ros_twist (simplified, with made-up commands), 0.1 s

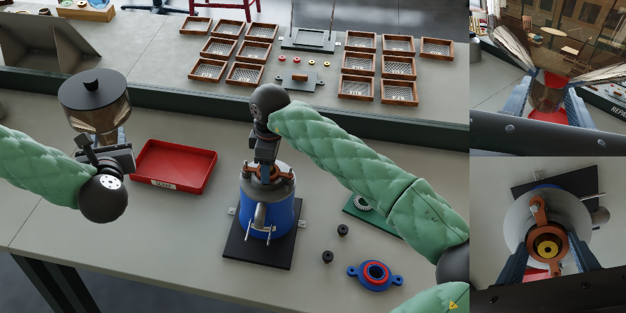R 814 -144 208, 0 0 -100, -100 -6 0, 57. L 669 180 371, 86 48 -16, 49 -87 0, 47. Base. Camera 103 -318 1016, 65 24 -72, 31 -95 -4

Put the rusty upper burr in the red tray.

right_twist: {linear: {x: 0.005, y: -0.004, z: 0.108}, angular: {x: 0.01, y: 0.02, z: 0.00}}
right_gripper: {position: 0.047}
left_twist: {linear: {x: 0.000, y: 0.000, z: 0.000}, angular: {x: 0.00, y: 0.00, z: 0.00}}
left_gripper: {position: 0.037}
cmd_vel: {linear: {x: 0.000, y: 0.000}, angular: {z: 0.00}}
